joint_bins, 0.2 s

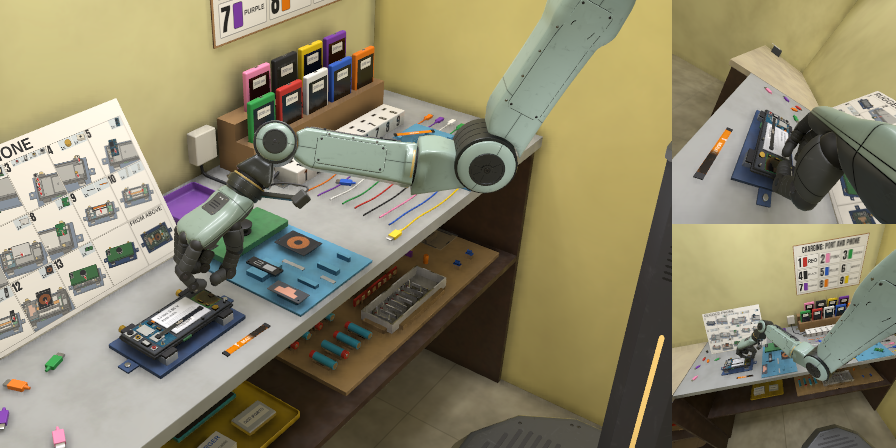R joints -32 19 79 34 -64 -47, 535 434 51, 4 18 -98, 27 94 18, 0, tips 22 42 129, 25 71 131, 8 52 89, -13 48 80. Torso joints 682. Camera -282 1248 874, 48 -70 -52, -82 -57 1

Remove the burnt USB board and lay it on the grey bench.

133 132 117 142 124 103 0 128 128 128 128 128 128 128 128 128 128 128 128 128
